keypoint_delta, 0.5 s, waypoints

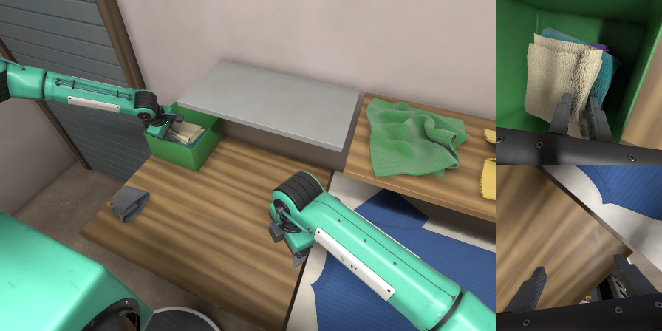R 86 608 277, 0 100 2, 43 2 -90, 89. L -293 693 764, 17 92 35, -37 39 -84, 21. Base. Camera 808, -1 75 66, 100 1 0

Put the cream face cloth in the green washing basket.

R500500500 L499499499498503495506492513 B500500500
